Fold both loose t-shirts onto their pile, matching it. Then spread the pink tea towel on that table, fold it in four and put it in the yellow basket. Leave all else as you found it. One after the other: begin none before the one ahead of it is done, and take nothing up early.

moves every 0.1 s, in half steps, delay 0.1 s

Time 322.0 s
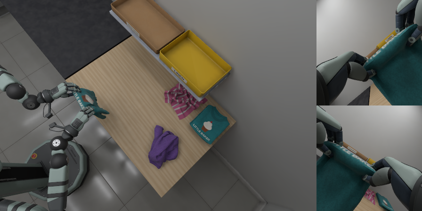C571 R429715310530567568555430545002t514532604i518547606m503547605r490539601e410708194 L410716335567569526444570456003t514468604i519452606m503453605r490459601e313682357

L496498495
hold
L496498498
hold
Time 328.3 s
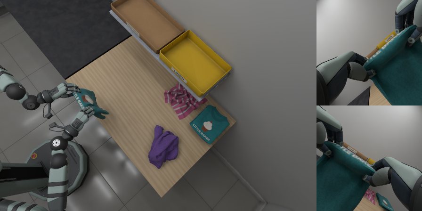C571 R428715310530567568555430545002t514532604i518547606m503547605r490539601e410708194 L410716335567569526444570456003t514468604i519452606m503453605r490459601e314682357

Re502514506 Le500514497
Re503514508 L496496498e500524500
Re503514508 Le500526500
Re505516509 Le500528497
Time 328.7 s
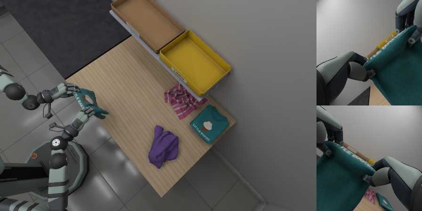C571 R429715310530567568555430545002t514532604i518547606m503547605r490539601e411711195 L410715335567570526444570456003t514468604i519452606m503453605r490459601e314687357

Re506518511 Le502528496
Re504520512 L497496500e502528496
Re504518512 Le502526496
Re504518512 Le501524494
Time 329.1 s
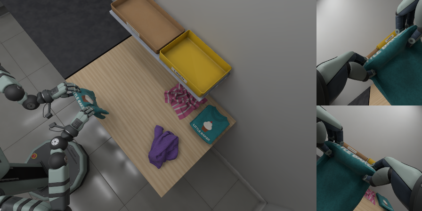C571 R428715310530567568555430545002t514532604i518547606m503547605r490539601e412715197 L410715335567570526444570456003t514468604i519452606m503453605r490459601e314693356

R497498500e504516512 L496498498e501520494
Re503514510 L496498498e499516496
Re502510509 Le500512497
R497500500 L497500500
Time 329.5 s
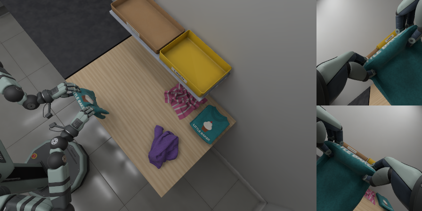C571 R428715310530567568555430545002t514532604i518547606m503547605r490539601e412718198 L410715335567570526444570456003t514468604i519452606m503453605r490459601e314696355

R497500500
hold
hold
hold
hold
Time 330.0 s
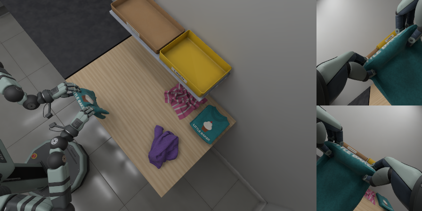C571 R429715310530567568555430545002t514532604i518547606m503547605r490539601e412718198 L410716335567570526444570456003t514468604i519452606m503453605r490459601e314697355

hold
L496498498
B503497500
B507492500
B511486500
L503502498501500502500 B516480500
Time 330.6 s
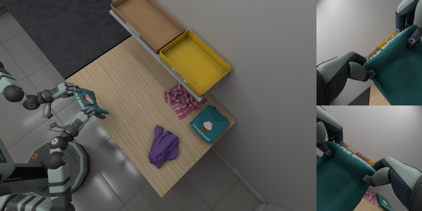C571 R430715310530567568555430545002t514532604i518547606m503547605r490539601e416718198 L412715334567569526445570456003t514468604i519452606m503453605r490459601e318697354

B520475500
B524471500
B528467500
B531462500
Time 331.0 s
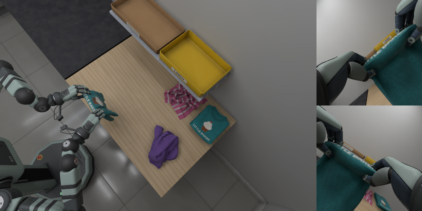C571 R448715306530567568555430545002t514532604i518547606m503547605r490539601e432718194 L429716331567570527444570456003t514468604i519452606m503453605r490459601e334697350

B534459500
B537455500
B539452500
B542448500
